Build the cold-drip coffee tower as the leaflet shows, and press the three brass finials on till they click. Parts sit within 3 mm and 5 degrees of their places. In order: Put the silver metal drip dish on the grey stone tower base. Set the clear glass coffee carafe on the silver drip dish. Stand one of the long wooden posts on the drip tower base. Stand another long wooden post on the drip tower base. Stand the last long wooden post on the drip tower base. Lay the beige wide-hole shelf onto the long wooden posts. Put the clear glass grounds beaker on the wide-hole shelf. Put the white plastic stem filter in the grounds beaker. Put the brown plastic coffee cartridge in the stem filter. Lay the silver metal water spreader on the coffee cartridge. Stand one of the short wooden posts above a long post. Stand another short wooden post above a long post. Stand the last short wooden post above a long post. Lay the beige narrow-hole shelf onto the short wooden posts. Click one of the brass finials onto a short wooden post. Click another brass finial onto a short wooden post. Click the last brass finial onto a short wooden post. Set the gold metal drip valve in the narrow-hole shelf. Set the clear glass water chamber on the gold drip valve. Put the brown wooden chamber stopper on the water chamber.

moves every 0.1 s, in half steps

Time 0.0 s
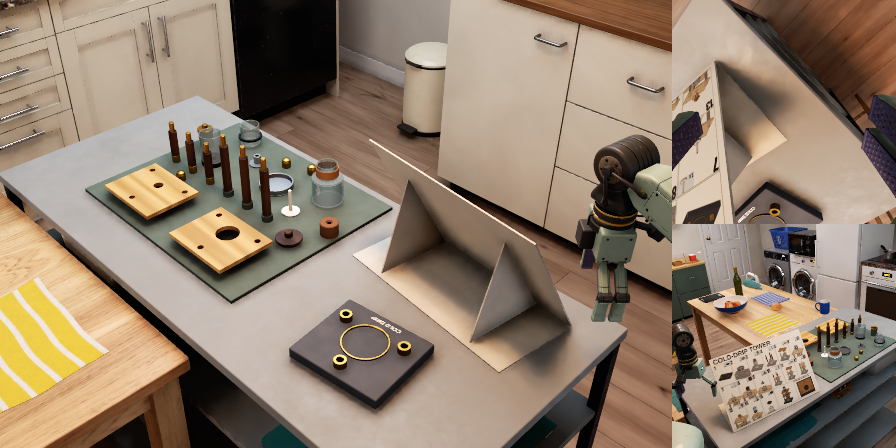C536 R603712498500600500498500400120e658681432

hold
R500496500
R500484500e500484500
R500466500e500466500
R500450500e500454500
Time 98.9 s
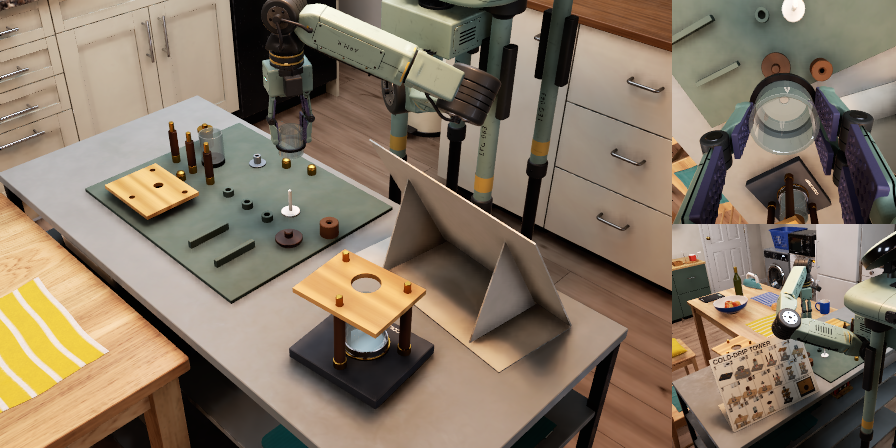C536 R477691591500600501595500532048e558664579

R546500391e558490522
R547498390e545502513
R548500392e534508508
R549502390e531494515
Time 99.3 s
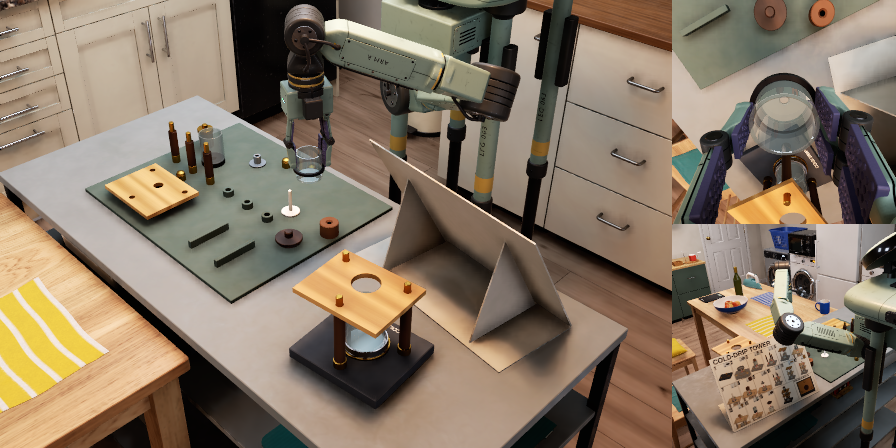C536 R487691569500600501595500532048e568664582

R546502391e522490513
R546500393
R547502390
R547504390
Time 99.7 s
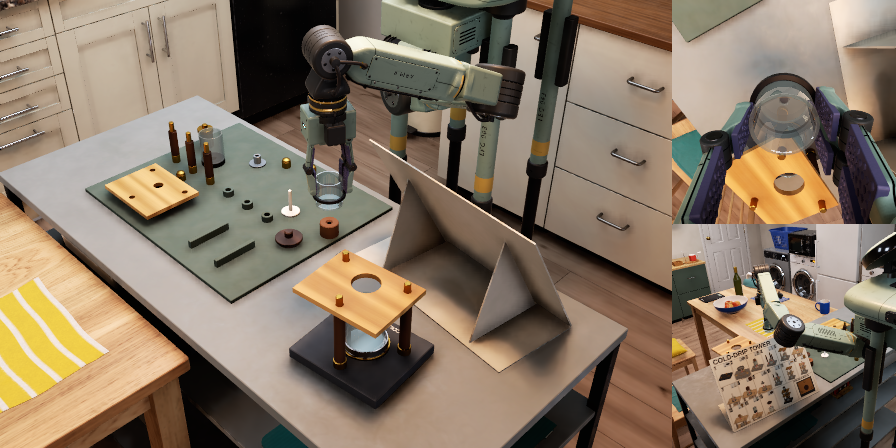C536 R496691546500600501595500532048e571664583

R545506389
R543510390
R543518390
R541528393
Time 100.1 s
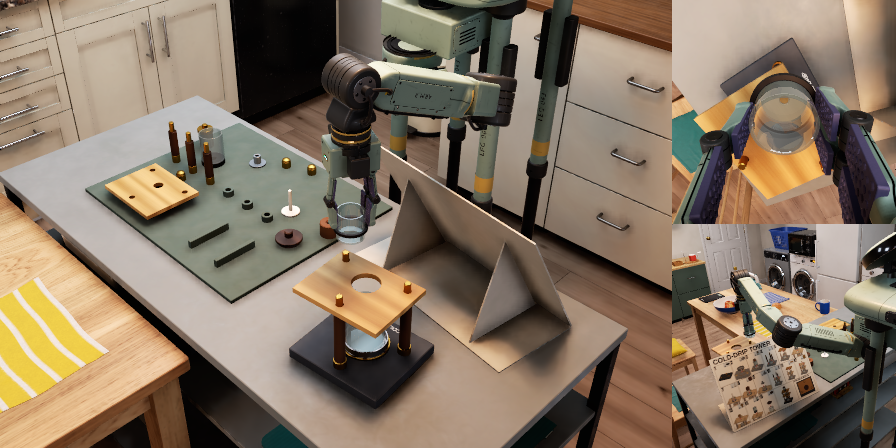C536 R506694524500600501595500532048e567667581

R538536400
R525534426
R516524450
R506512474
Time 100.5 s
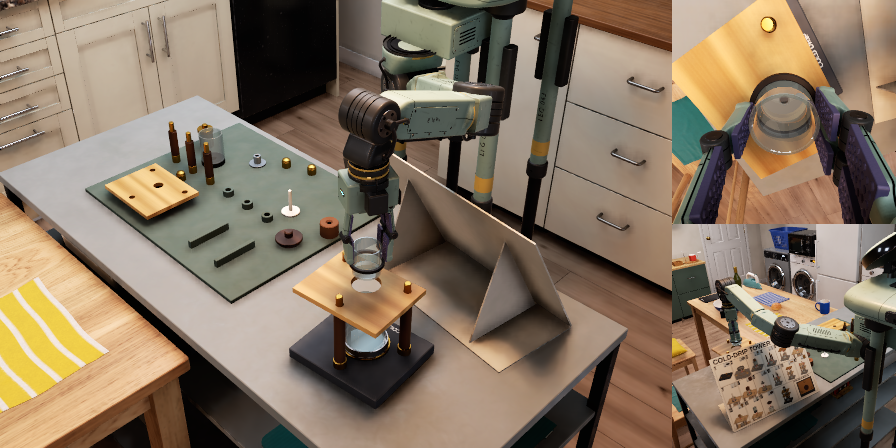C536 R511700510500600501595500532048e562670578

hold
R496502498
R498500499
R498502499
R498510499
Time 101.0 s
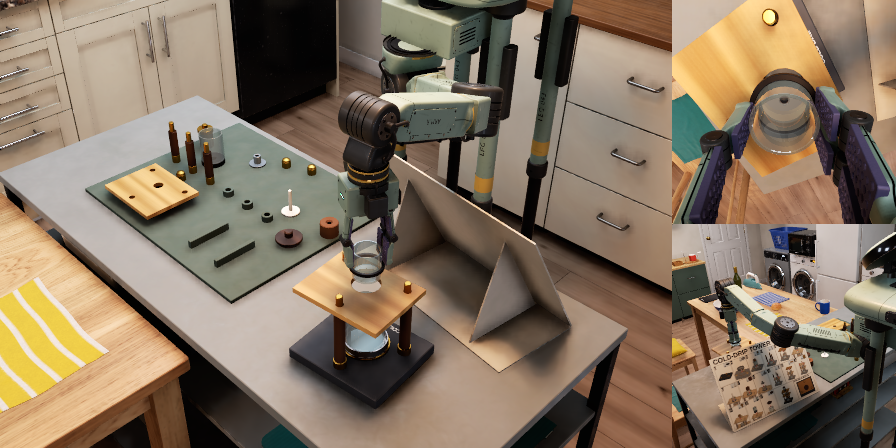C536 R511700509500600500595500532048e561670577

R497520501
R500524500
R500522500
R500520500
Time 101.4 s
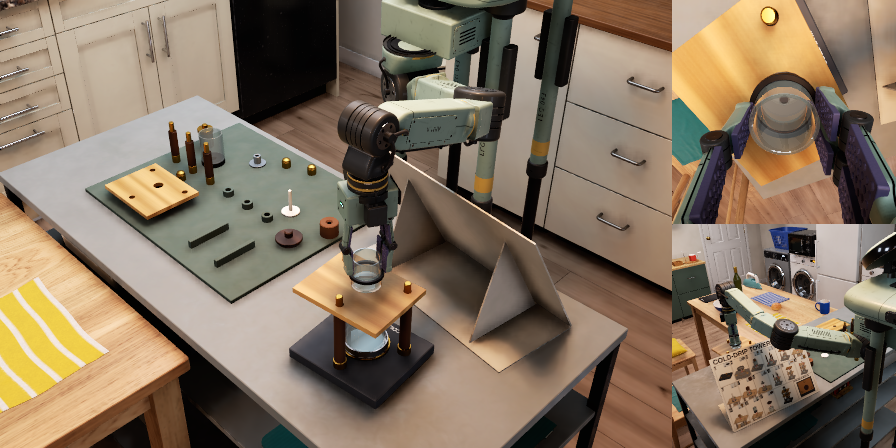C536 R511704509500600500595500532048e563673577

R497520501
R500520500
R500518500
hold
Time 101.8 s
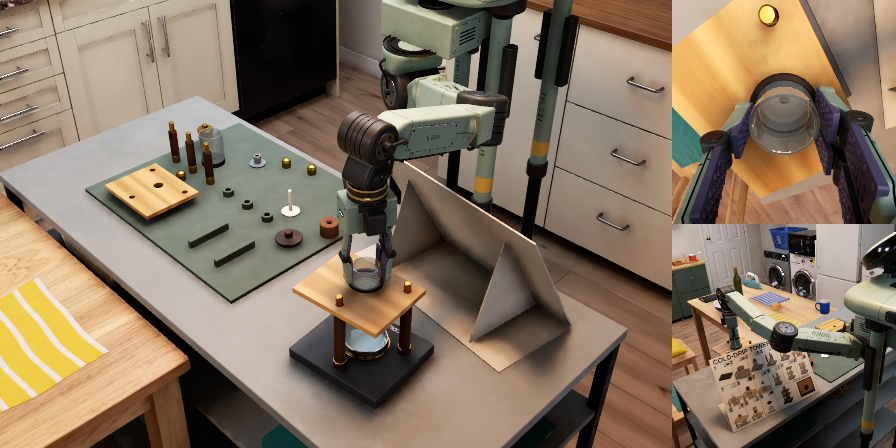C536 R511709509500600500595500532048e564675577

hold
R500500500
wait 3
R502500501
hold
hold
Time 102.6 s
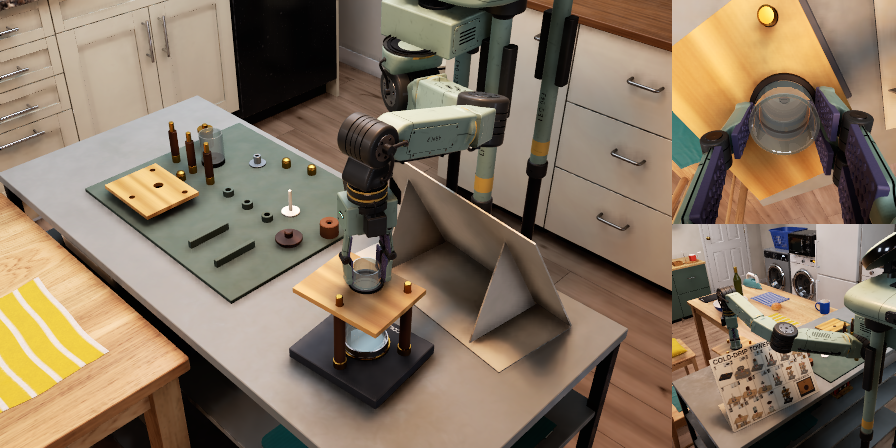C536 R511709510500600500595500532048e565675577

hold
R500502500500500500513
hold
hold
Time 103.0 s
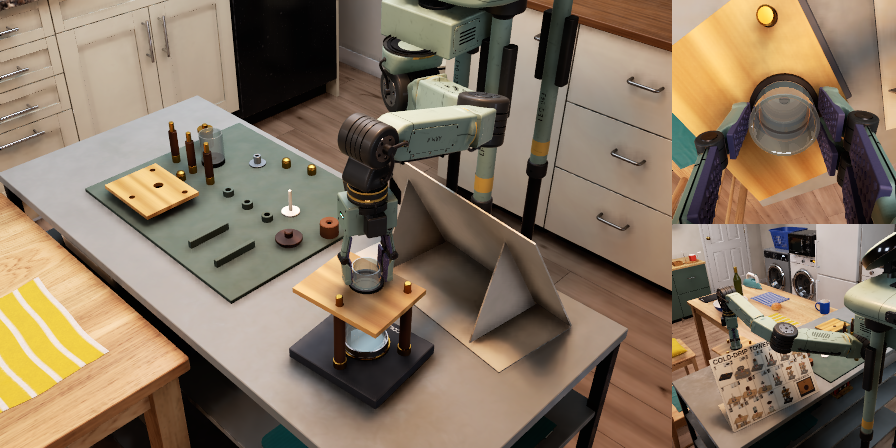C536 R511709510500600500595500532057e565675577

hold
hold
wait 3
R500482500
R499462502500500500464
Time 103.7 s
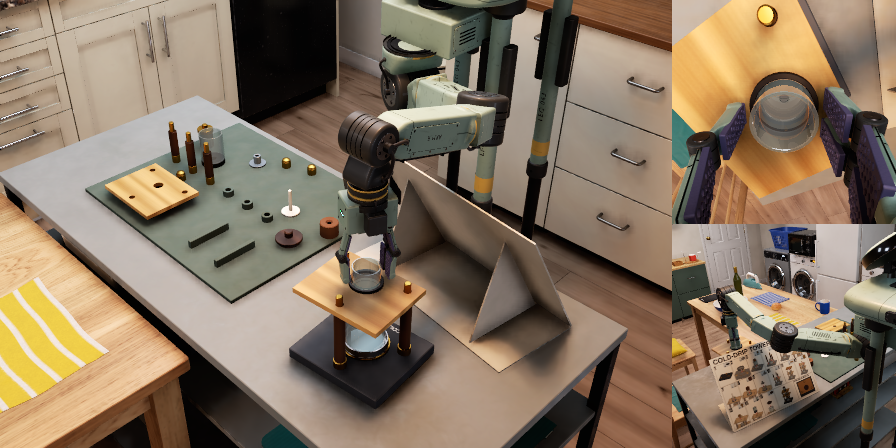C536 R511707509500600500595500532062e564675577

R496444509
R492440521
R483458549
R471480577
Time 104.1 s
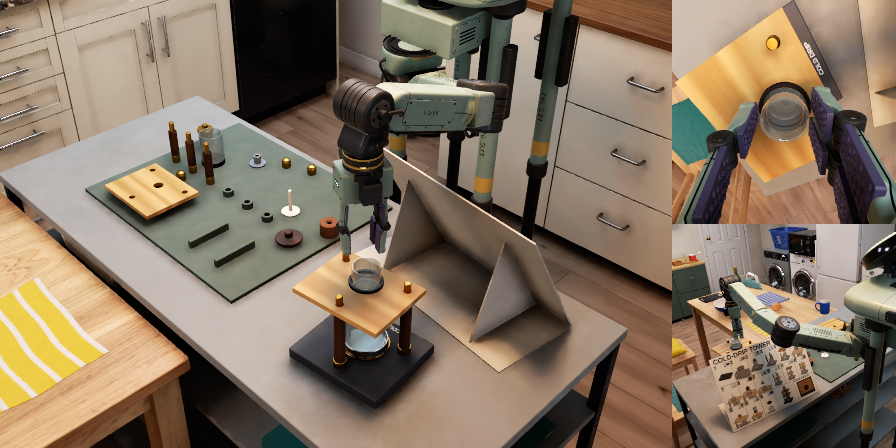C536 R508697517500600500595500532038e564669578

R466498597e547484523
R461506608e546472529
R462512610
R458514613
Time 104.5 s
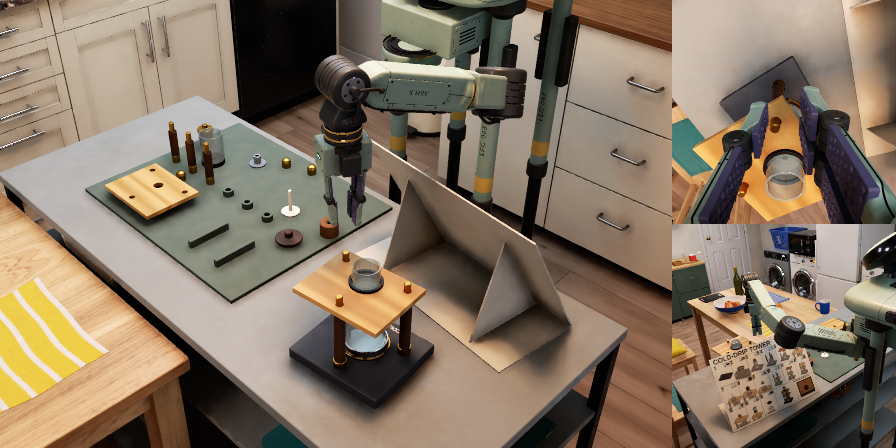C536 R500698538500600499595500532026e573665583

R459514611
R458514613
R460514609
R460514609
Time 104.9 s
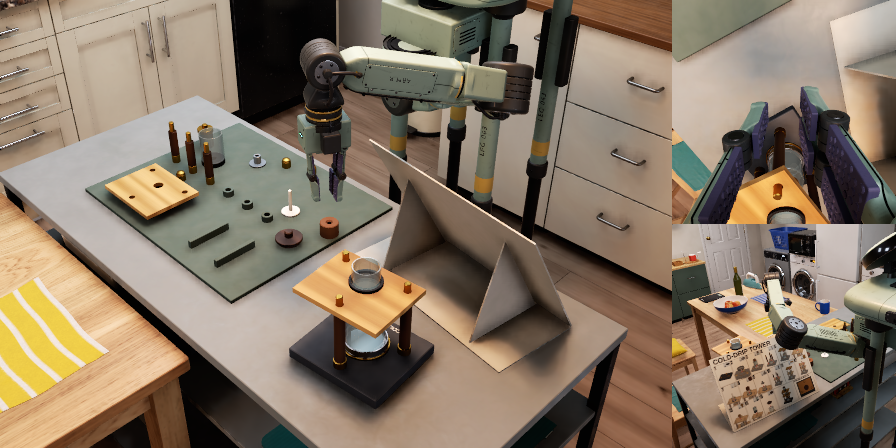C536 R492701561500600499595500532026e576664585

R459514611e491500496
R457514615
R459514611
R459514611
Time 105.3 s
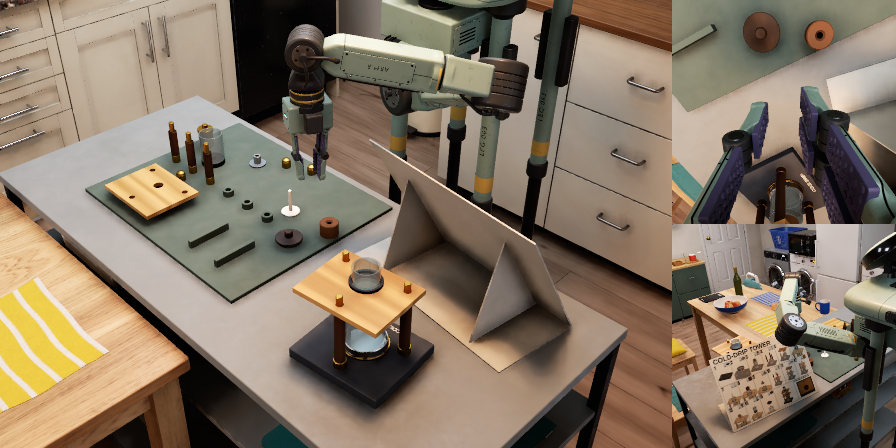C536 R484704584500600499595500532026e573662585

R459512611
R459512611e452488488
R461514608e441508475
R462514600e434514472
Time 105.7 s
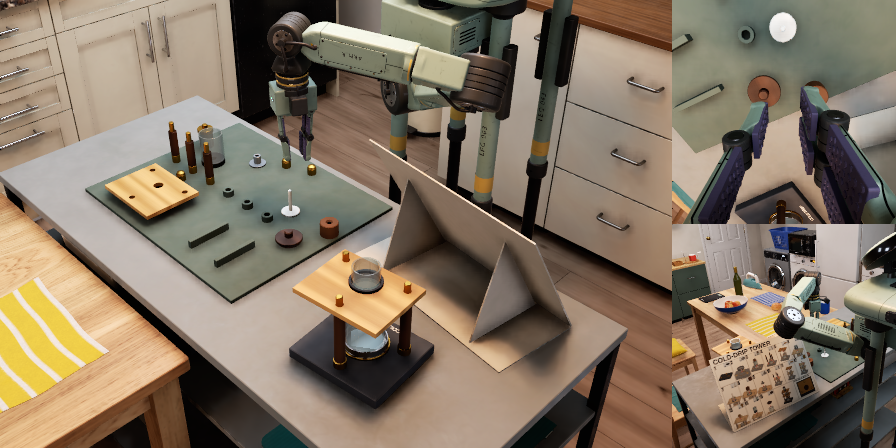C536 R476707606500600499595500532026e564660583

R469510581e444506482
R479506557
R490502529
hold
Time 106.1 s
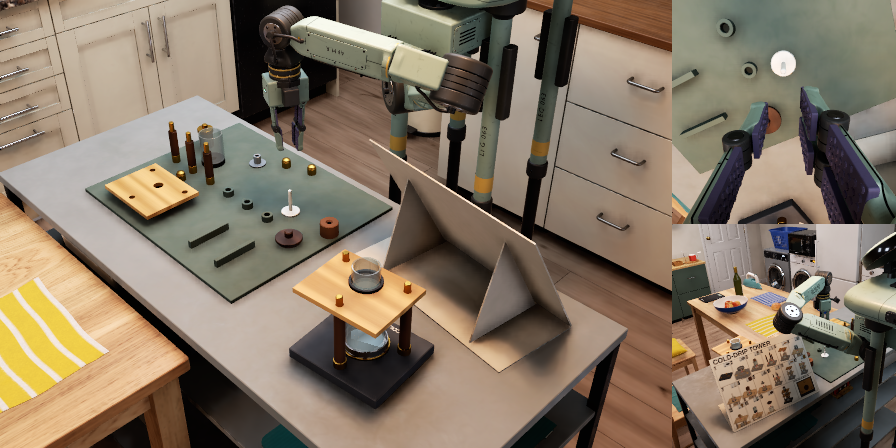C536 R473708616500600499595500532026e555659581

hold
hold
R498516499e493524488
R497534501e485546475
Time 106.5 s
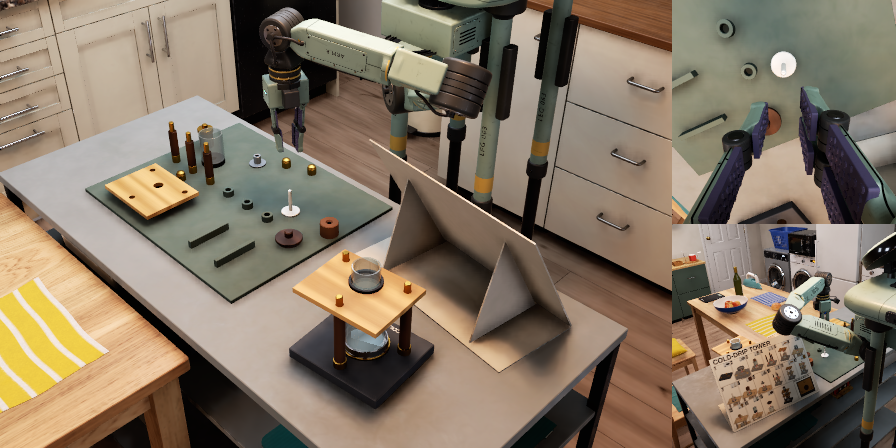C536 R473710616500600500595500532026e554661580

R497556501e487550476
R500568500
R500572500
R500570500
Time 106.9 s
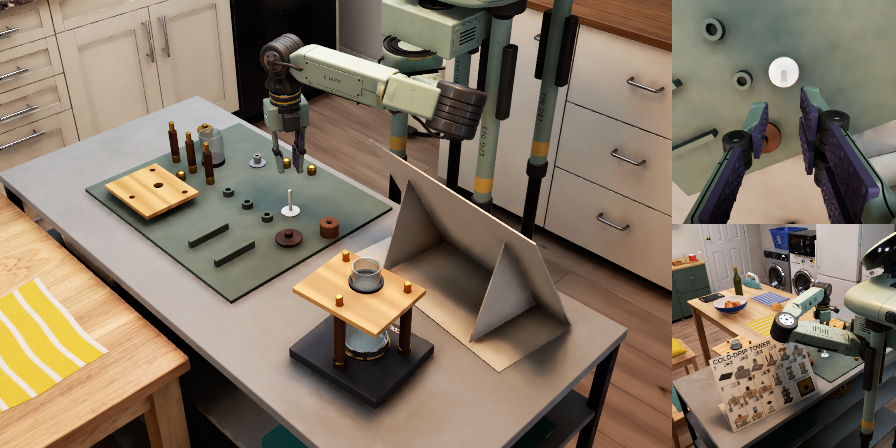C536 R472724616500600500595500532026e553670576

R500572500
R500568500
R500552500
R500532500500500500492
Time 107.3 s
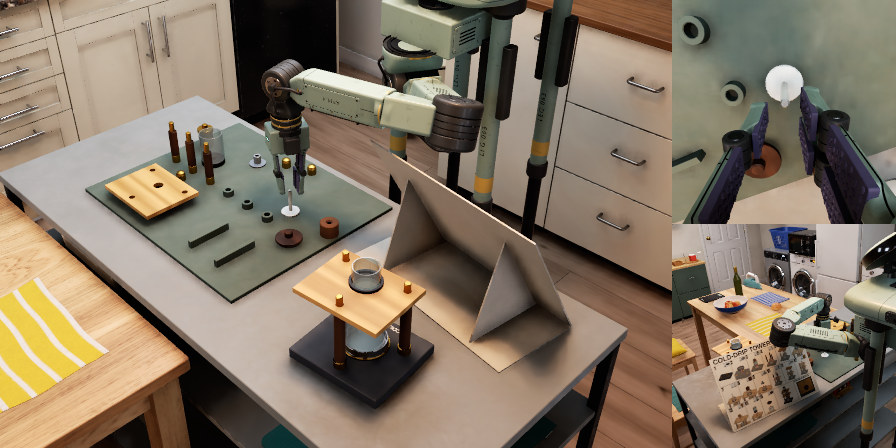C536 R472736616500600500595500532025e552676574

R502518501
R500508500500500500475
R500504500
hold
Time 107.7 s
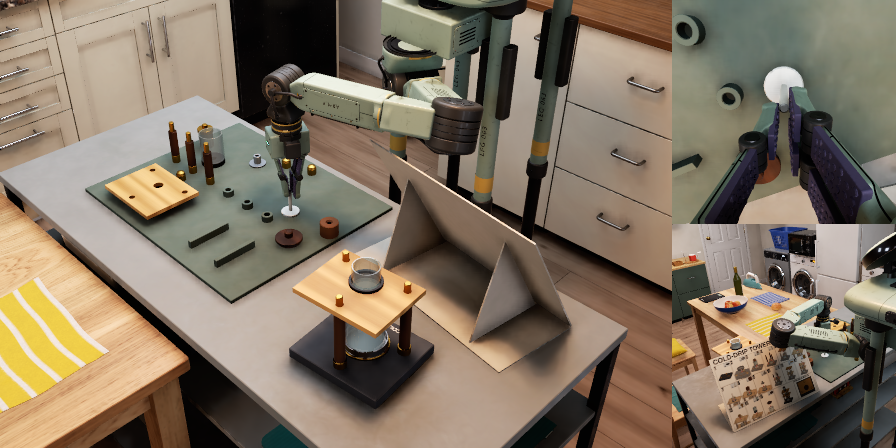C536 R472738616500600500595500532007e552677574

R500502500
hold
hold
R503484495
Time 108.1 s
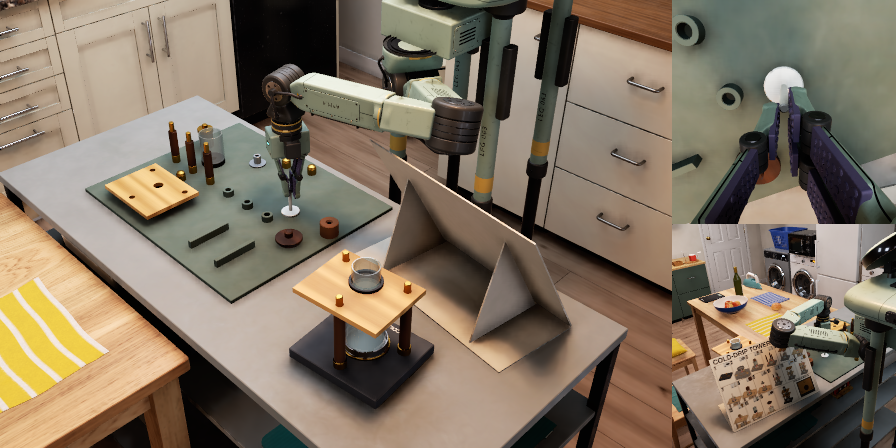C536 R472738616500600500595499532006e552677574

R505466485
R514450458
R524446432
R532444411
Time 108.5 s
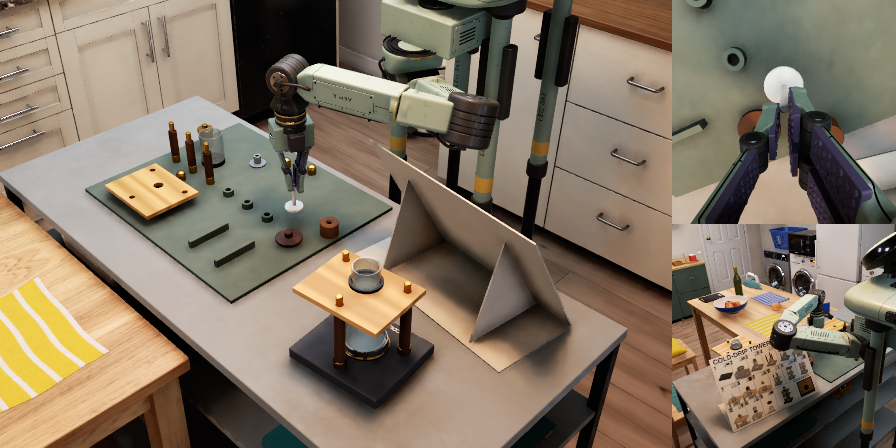C536 R476727606500600500595500532006e559675575

R536446404
R537448402
R538448400e548490519
R537448398e542464527
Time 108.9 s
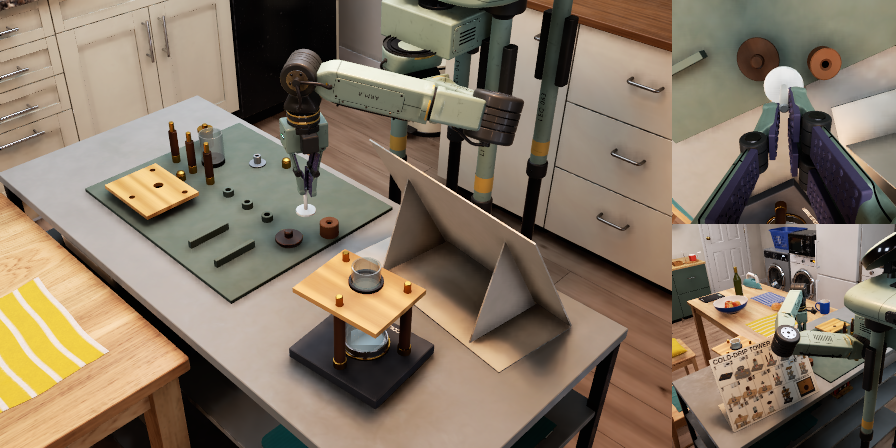C536 R484716585500600501595500532006e571675579

R536448399e533460527
R536446399
R538446400
R536448399
